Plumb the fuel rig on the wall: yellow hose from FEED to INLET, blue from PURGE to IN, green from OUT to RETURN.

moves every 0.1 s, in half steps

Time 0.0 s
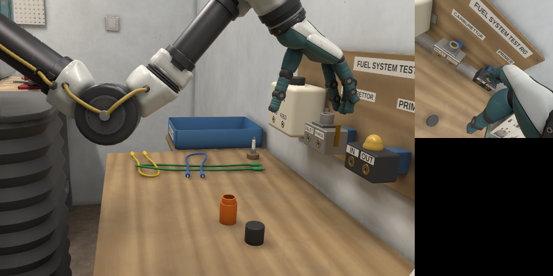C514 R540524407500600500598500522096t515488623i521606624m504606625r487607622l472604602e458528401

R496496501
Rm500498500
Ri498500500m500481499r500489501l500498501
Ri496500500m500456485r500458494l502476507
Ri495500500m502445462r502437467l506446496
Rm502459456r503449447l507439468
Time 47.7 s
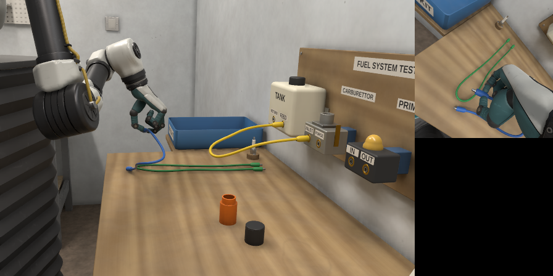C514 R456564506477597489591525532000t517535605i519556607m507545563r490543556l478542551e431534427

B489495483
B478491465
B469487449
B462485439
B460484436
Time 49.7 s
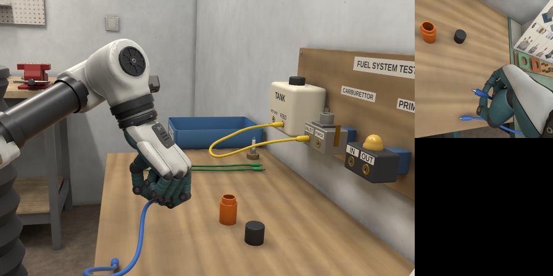C514 R478564389475597504594525475000t517535605i519556607m507545563r490543556l478542551e413534340

Rt504515493i503486491
hold
hold
hold
hold
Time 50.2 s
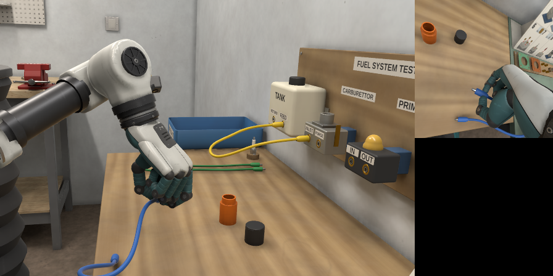C514 R479564390475597504594525475001t518535606i519557607m507545563r490543556l478542551e414534338

hold
hold
hold
hold
R509494508500504500500
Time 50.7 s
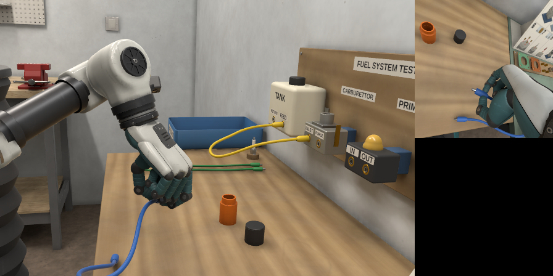C514 R478564390475597504594525475001t518535606i519557607m507545563r490543556l478542551e414534338

R520492510501508502500
R544486510503518503500
R564484508506526506500
R586484504509536508500
R599486500510546509500
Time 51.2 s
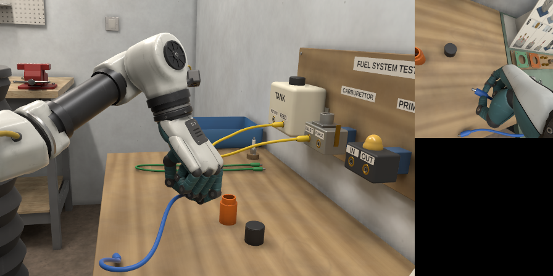C514 R493562392473595514585531458001t518535606i519557607m507545563r490543556l478542551e430530336

R606488500511552509500
R603490498513556508500
R597492500517556507500
R594490502522556507500
R590488505525558506500
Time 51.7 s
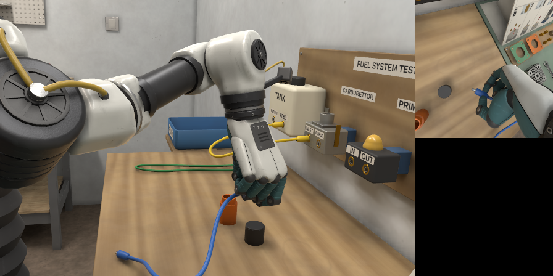C514 R518560393478589539555545430001t518535606i519557607m507545563r490543556l478542551e453519336

R587486508527558505500
R580482517529556505500
R570476527530554502500
R553470537530548502500
R536466545527540504500
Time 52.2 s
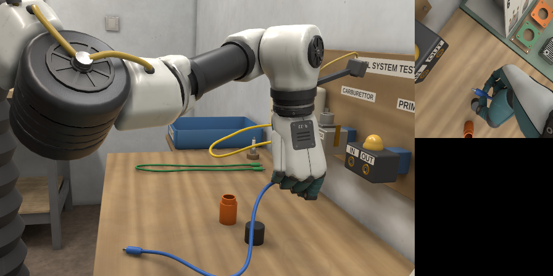C514 R536555399498575566520565426001t518535606i519557607m507545563r490543556l478542551e463513340

R520466540520528502500
R507474532513516502500
R500484517506508500500
hold
hold
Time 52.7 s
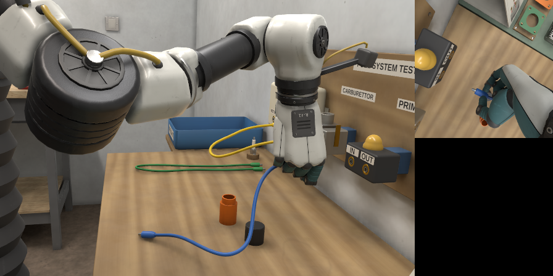C514 R538550405505570571511570430001t518535606i519557607m507545563r490543556l478542551e465512344

hold
hold
hold
R496496499
hold
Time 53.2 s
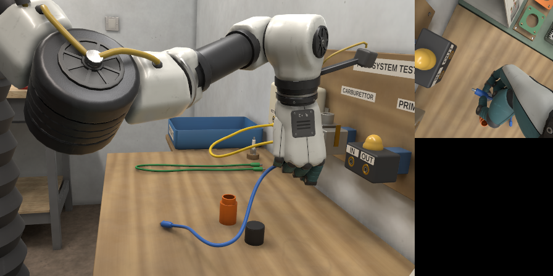C514 R538550405505570571512570430001t518535606i519557607m507545563r490543556l478542551e465512343

hold
hold
hold
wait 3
Ri503485490
hold
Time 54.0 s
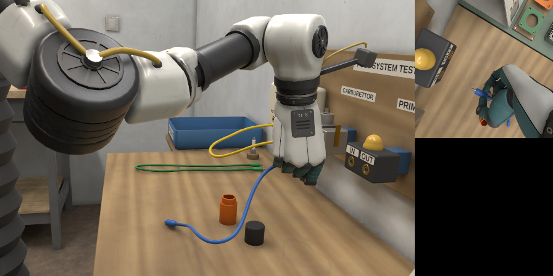C514 R538550405505570571512570430001t518535606i519556607m507545563r490543556l478542551e465512343

R510498503506500500500
R537500509521500499500
R559500511531502498500
R559498511529504498500
R546496510520504497500
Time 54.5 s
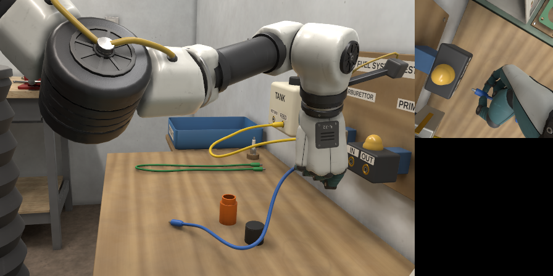C514 R548550407506556582511582443001t518535606i519556607m507545563r490543556l478542551e468509344

R530496509510502499500
R521496505
R515496506
R512496504
R510496503
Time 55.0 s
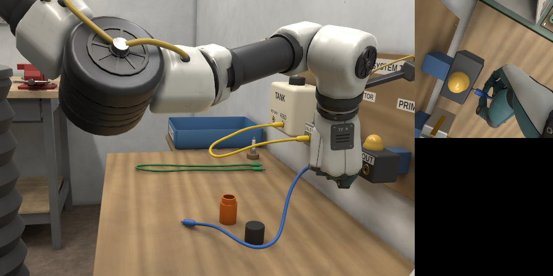C514 R553550408507554584511583446001t518535606i519556607m507545563r490543556l478542551e471509350

R507496502
R508494504
R508492504
hold
hold
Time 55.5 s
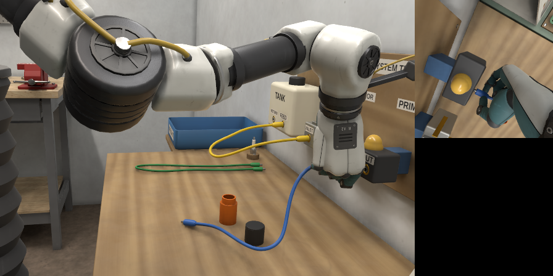C514 R554550409507554584511583445000t517535606i519557607m507545563r490543556l478542551e472509352

hold
hold
R508492506t504517491i504483488
R511492509t505522486i505479483
R517490511t505523486i505478483
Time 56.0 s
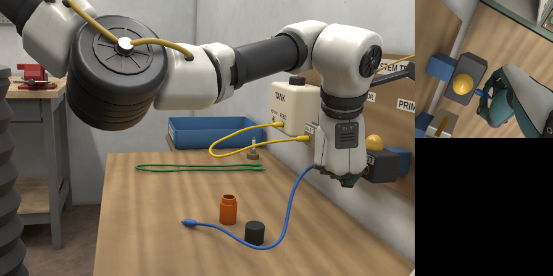C514 R555550409507554584511583445000t517536605i519557607m507545563r490543556l478542551e472509353

R520488514t506524486i506477482
R524484515
R529484516t505523484i506477483
R524486515
hold
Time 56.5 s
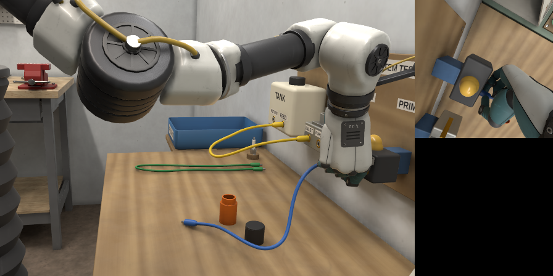C514 R557549409507555584510583445000t514538604i518558608m507545563r490543556l478542551e474508358

hold
hold
hold
hold
hold
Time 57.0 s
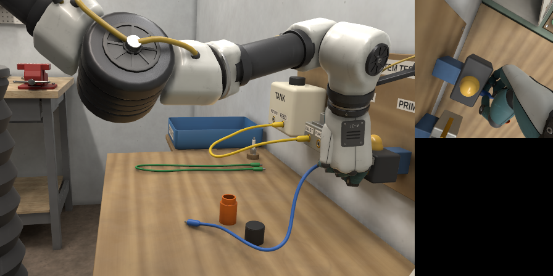C514 R557549410507555583510583445000t514538604i518559608m507545563r490543556l478542551e474508358

R502494506t506519488i505478485
R490502497t503508496i502489495
R484504495t500499500i500500501
R478502497t499498499i500503500
R473496495500498500500t499497499i500505499
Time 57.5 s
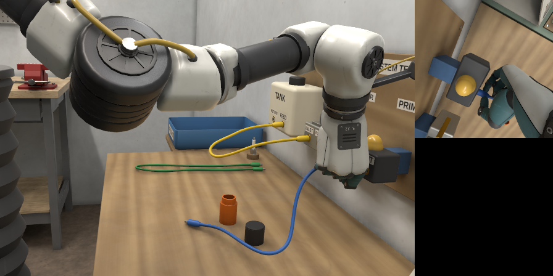C514 R555550409507554584511583446003t515535605i518560608m507545563r490543556l478542551e472508353

R471494489t500493500i499507499m500499504r500498504l500499503
R476490485497494499500t502493502m500498507r500499503
R480488486493488498500i499503500m500499508r500498507l501498506
R476486485489476498500t502499501m500500506r500499504l500499503
R467486484482464496500m500500505r500500504l501498503
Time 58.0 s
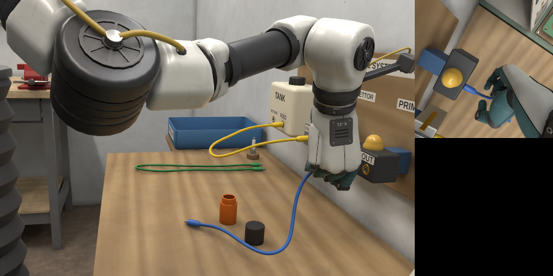C514 R549549405499558581519580443012t516528606i517566607m507544572r490541562l478540556e470508346

R457486485478454493500r500500502l501499503
R449486488476446491500r500500502
R445492494478444491500r500500502
R445494500479442488500r500500502l500500501
R447498506481442488500r500499501
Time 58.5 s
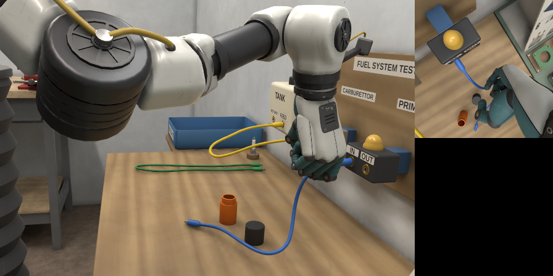C514 R536548402472574561551566445011t517529606i517566607m507543574r490541566l479539559e469508342

R448502509483442487500r500499501
R450506513487442486500
R449508518488442483500
R450510521490442482500
R451512523490442482500
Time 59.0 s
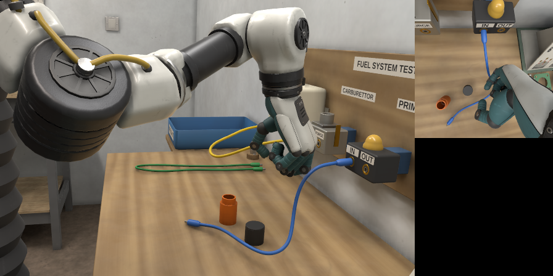C514 R524550405459584535581552471011t517529606i517566607m507543574r490540566l479539559e463514342

R452516525492442482500
R452518527495442480500
R455518528497442480500
R455520528497444480500
R455522528497444480500
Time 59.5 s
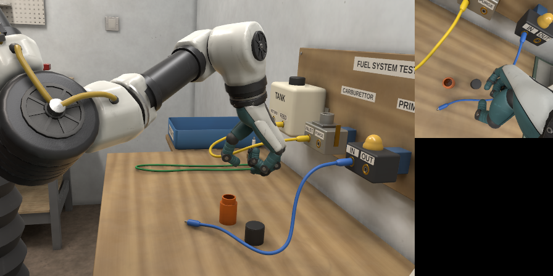C514 R513556410462592512592536512011t517529606i517566607m507543574r490540566l479539559e454522345

R455524528499444479500
R457528530500444477500
R458530531502446476500
R457534530502446476500
R459536529502448476500
